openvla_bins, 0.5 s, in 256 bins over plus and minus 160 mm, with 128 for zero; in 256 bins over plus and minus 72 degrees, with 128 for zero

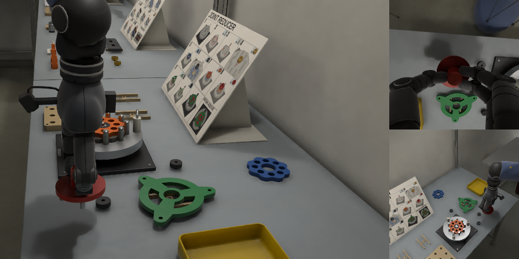R -185 80 676, -13 88 45, -31 -47 83, 20, tips 0 -23 158, 15 19 161, -15 18 160. Base. Camera 450, 8 -91 -41

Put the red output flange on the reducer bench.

127 166 124 129 128 128 8 128 128 128 128 128 128 128 128 128 128 128 128
